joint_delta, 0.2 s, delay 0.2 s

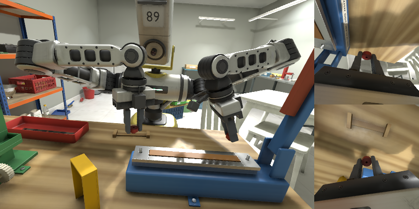R joints 113 26 -88 112 -66 93 -124, 335 -47 80, 0 1 -100, -53 85 1, 27. L joints 139 43 -120 122 -67 101 -23, 339 245 84, 0 42 -91, -100 -1 0, 27. Torso joints 220. Base. Camera 742 23 295, -95 -1 -32, -3 100 7

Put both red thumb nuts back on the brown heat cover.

R528436510314517565397473 L530456500376578562544473 B500500500
